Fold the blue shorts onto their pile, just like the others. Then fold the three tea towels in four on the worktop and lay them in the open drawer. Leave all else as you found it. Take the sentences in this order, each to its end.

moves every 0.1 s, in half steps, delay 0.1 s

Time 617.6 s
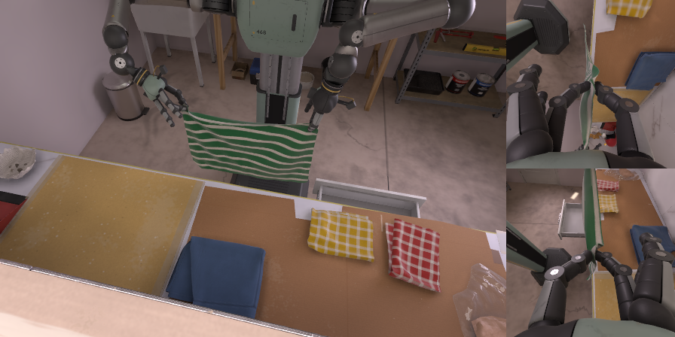C553 R441686459579557477482486403000t500495644i523578645m500507648r477587641e382631554 L550685435478597496479491403000t500510646i523422645m500493648r477422645e636602463

R499522502 L504522501
R499528502497500497500 L504528501498500501500
R501530502494500495500 L504530501496500501500
R499532502495500497500 L504532501
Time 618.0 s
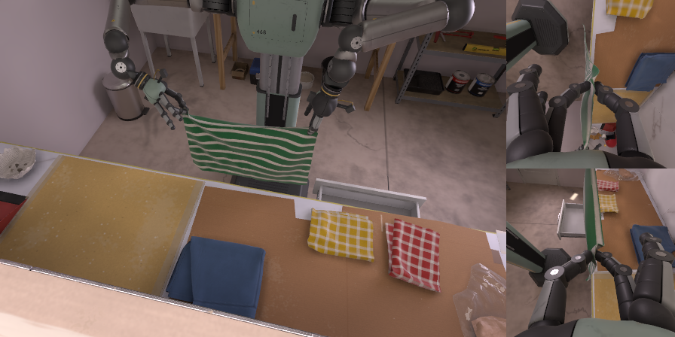C553 R440690459580555477482485403000t500495644i523578645m500507648r477587641e382632554 L551690435478597495479490403000t500510646i523422645m500493648r477422645e636604462

R499530502495500497500 L504530501496500501500
R499528502495500497500 L504530501
R499530502495500497500 L506530500498500501500e498510494
R499530502495500497500e497510490 L506528500496500501500
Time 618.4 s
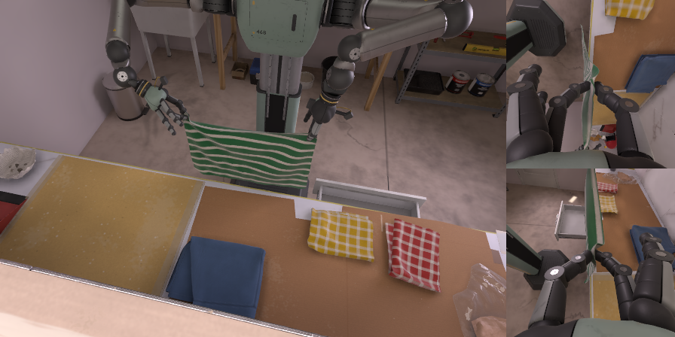C553 R440698459582552475482481403000t500495644i523578645m500507648r477587641e382633553 L551698435477597493479488403000t500510646i523422645m500493648r477422645e637608460

R499522502497498497500e499508488 L504522501
R499516502498500499500e500504492 L503516503
R502506501e499502496 L502508501
hold
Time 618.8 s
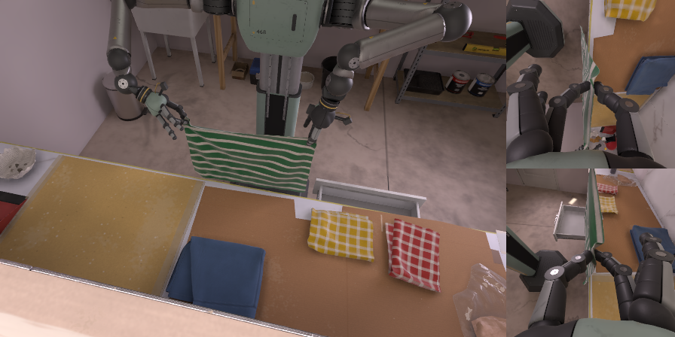C553 R439703459583550474482479404000t500495644i523578645m500507648r477587641e382635553 L551703435477597492479487403000t500510646i523422645m500493648r477422645e637610459

R501498504500500500500
hold
hold
R502498501
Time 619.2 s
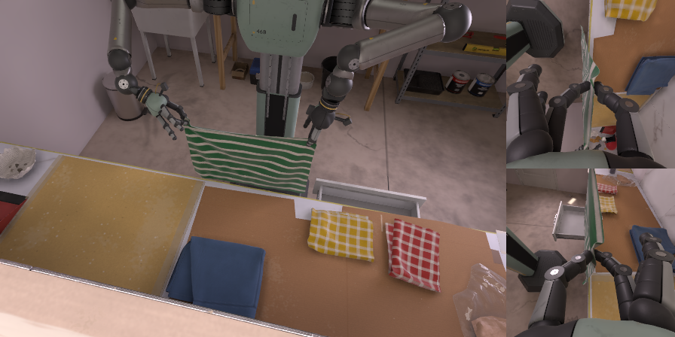C553 R439703459583550474482479404000t500495644i523578645m500507648r477587641e382635553 L552703435477597492479486403000t500510646i523422645m500493648r477422645e637610459

hold
hold
hold
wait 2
R501506502 L503506503
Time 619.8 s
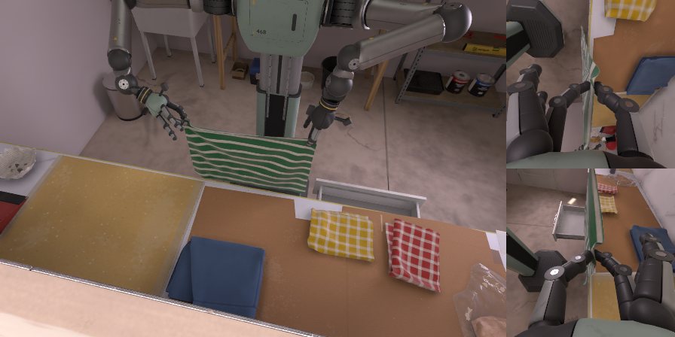C553 R439703459583550474482479404000t500495644i523578645m500507648r477587641e382635552 L552703435477597491479486403000t500510646i523422645m500493648r477422645e637610460

R501514502498500501500 L503516503
R499522502495502504500 L504524501
R499528502493502504500 L504528499
R499530502493502504500 L504530501
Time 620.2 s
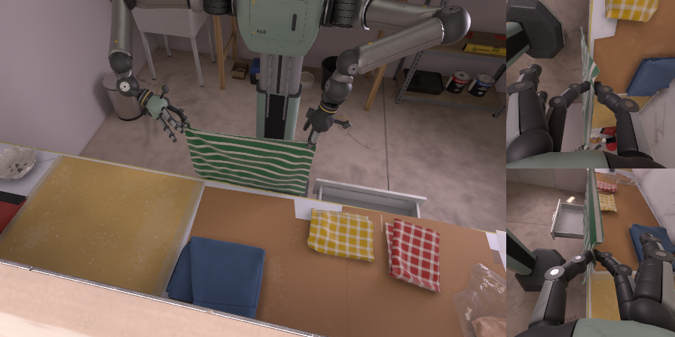C553 R439708459582550472482476405000t500495644i523578645m500507648r477587641e382636552 L552708434477597492479487403000t500510646i523422645m500493648r477422645e636613458

R498528499493504506500 L504530499
R495524491 L501524489
R496516480496502501500 L498518480498500501500
R494512466 L496512466
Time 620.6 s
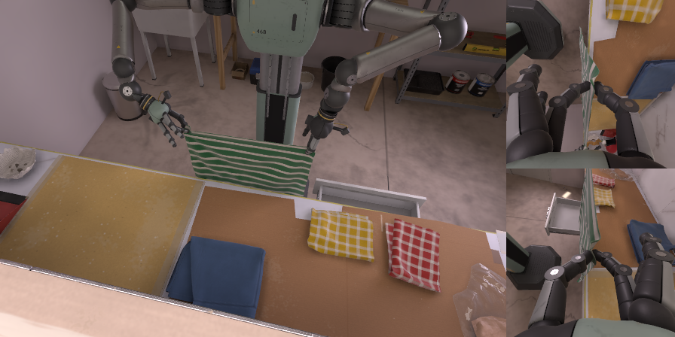C553 R438713457580551469481473406000t500495644i523578645m500507648r477587641e382636551 L552713432477597491479486403000t500510646i523422645m500493648r477422645e636615457

R490508453 L492510452
R488508443499500502500 L489508443498500501500e472498481
R486508439 L488508439
R487508441 L491506440
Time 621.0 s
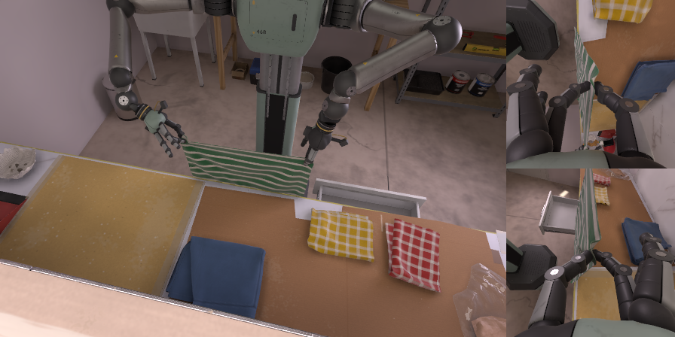C553 R436716446580551469481472406000t500495644i523578645m500507648r477587641e383637541 L549716421476597491478485403000t500510646i523422645m500493648r477422645e631616454

R486508446498500501500 L492508444498498501500
R490510451496500501500 L492512450496498501500
R491516457 L493516456
R491518457496502501500 L494520458496500501500
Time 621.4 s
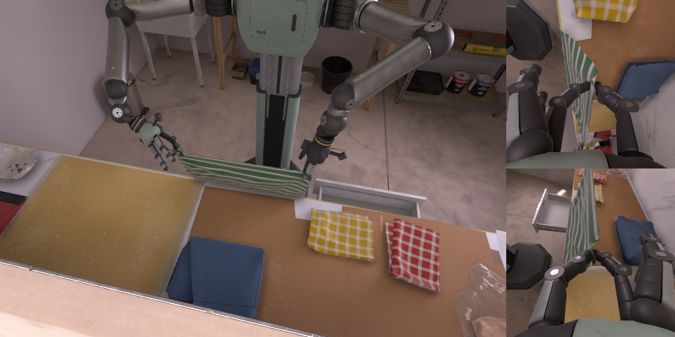C553 R433719434580551469482470406000t500495644i523578645m500507648r477587641e385638529 L546718409476597489479484403000t500510646i523422645m500494648r477422645e625617450

R490520457496502501500 L493522456494500502500
R490524457496500501500 L493524456e470512484
R491526457497500503500 L493524456496500499500
R490526459497502503500 L494526458496500499500
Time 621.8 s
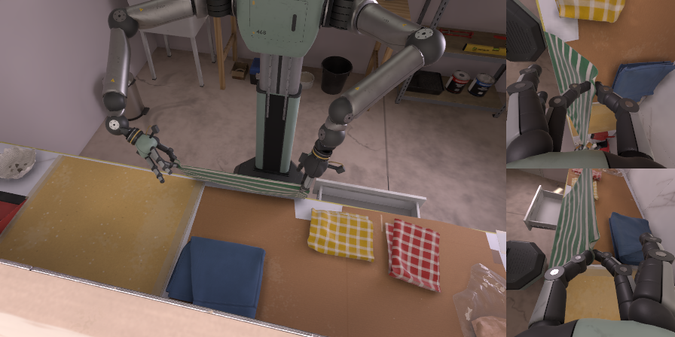C553 R431725422580551467482468407000t500495644i523578645m500507648r477587641e390644516 L544724397476596487479481404000t500510646i523422645m500494648r477422645e618621445

R491526461496502501500 L494528460496500501500
R491528463496500501500 L495528462496500501500
R492528465496500501500 L498528463496498501500
R491530463496502501500 L496530464496498501500
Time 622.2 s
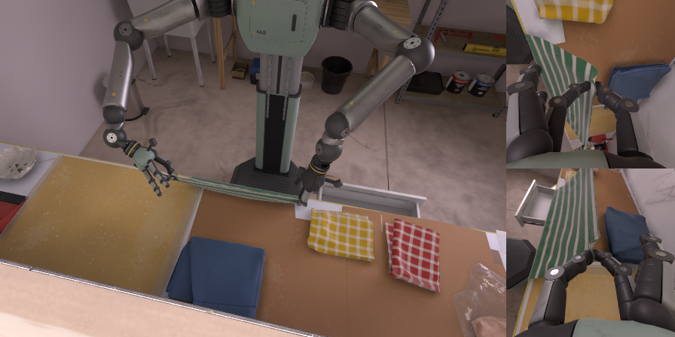C553 R429731414580550466482466408000t500495644i523578645m500507648r477587641e394649509 L542730389475596485479480404000t500510646i523422645m500494648r477422645e613624443

R492532465497502503500 L496532464496500501500
R493530471 L497532468496500501500
R495526474496500501500 L498528473
R496522478 L500524479496500499500
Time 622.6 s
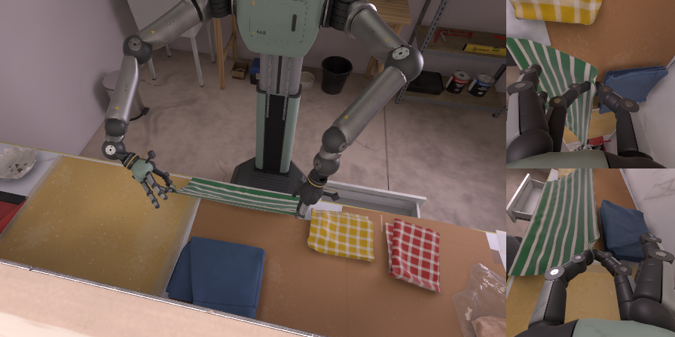C553 R427738405579550465482464409000t500495644i523578645m500507648r477587641e403659499 L540738381475595483479477405000t500510646i523422645m500494648r477422645e606631440

R495518485 L502520485
R497514490499502502500 L501514489
R498508494 L502510493
R499502498 L503506497
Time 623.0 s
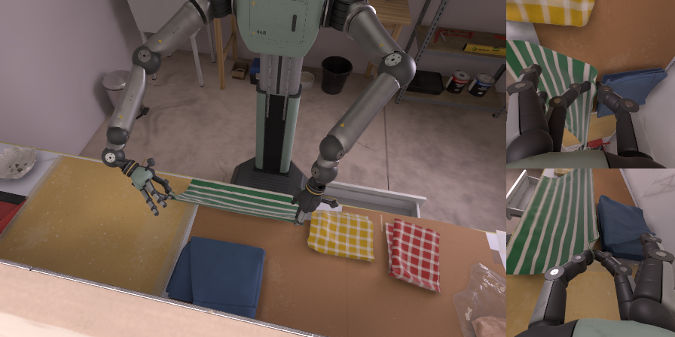C553 R426742402579550464482463409000t500495644i523578645m500507648r477587641e408663495 L540742378475595482479476405000t500510646i523422645m500494648r477422645e603634440

hold
hold
hold
hold
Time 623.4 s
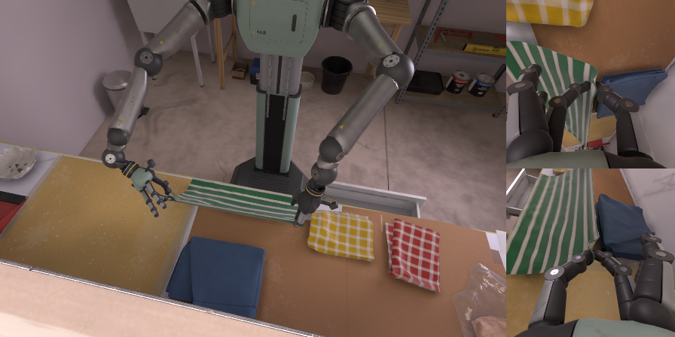C553 R426743402579550464482463409000t500495644i523578645m500507648r477587641e410664494 L540742377475595482479476405000t500510646i523422645m500494648r477422645e602635440

hold
hold
hold
hold
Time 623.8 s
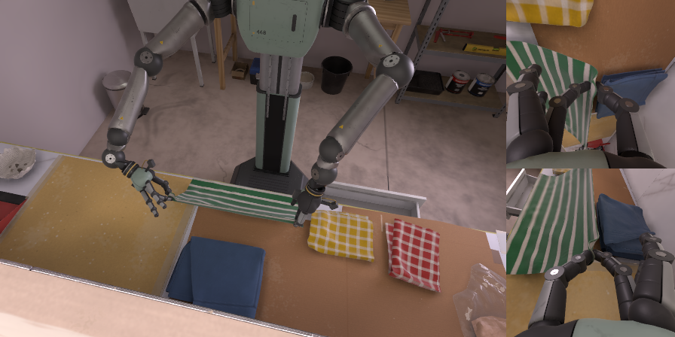C553 R426743402579550464482463409000t500495644i523578645m500507648r477587641e410664494 L540742377475595482479476405000t500510646i523422645m500494648r477422645e602635440

hold
hold
hold
hold
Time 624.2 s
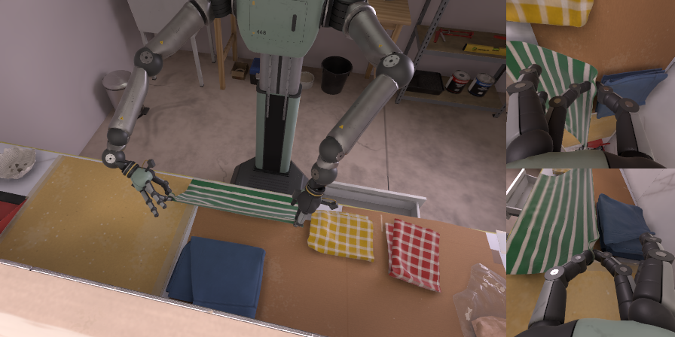C553 R426743402579550464482463409000t500495644i523578645m500507648r477587641e410664494 L540742377475595482479476405000t500510646i523422645m500494648r477422645e602635440

B504500500
B514500500
B524500500
B528500501
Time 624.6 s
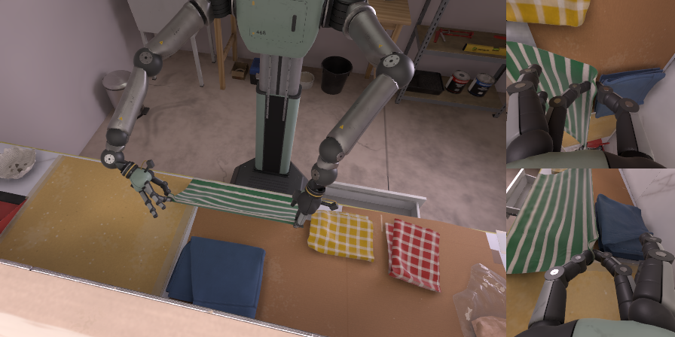C553 R425742399579550464482462409000t500495644i523578645m500507648r477587641e410664491 L539741375475595481479476405000t500510646i523422645m500494648r477422645e602635437

B525500501
B516500500
hold
hold
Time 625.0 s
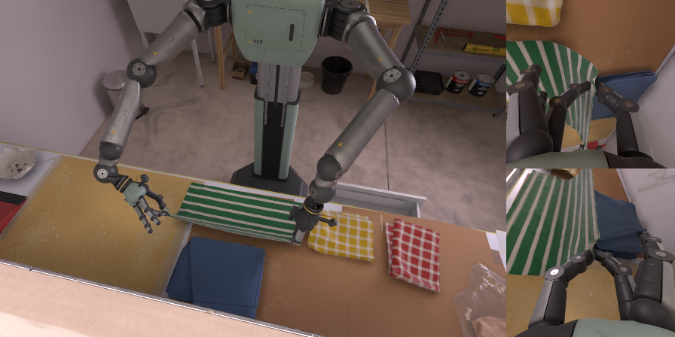C553 R423744387579550464482464409000t500495644i523578645m500507648r477587641e407664481 L537744363475595482479477405000t500510646i523422645m500494648r477422645e600635427

L507486517
hold
hold
hold
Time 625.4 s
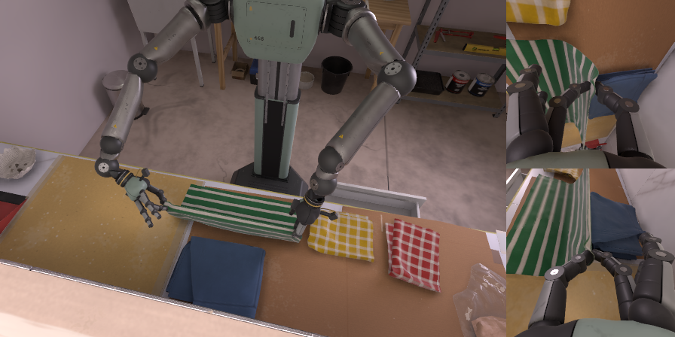C553 R424742390579550464482463409000t500495644i523578645m500507648r477587641e408664482 L537742366475595481479476405000t500510646i523422645m500494648r477422645e600635428

hold
hold
hold
hold
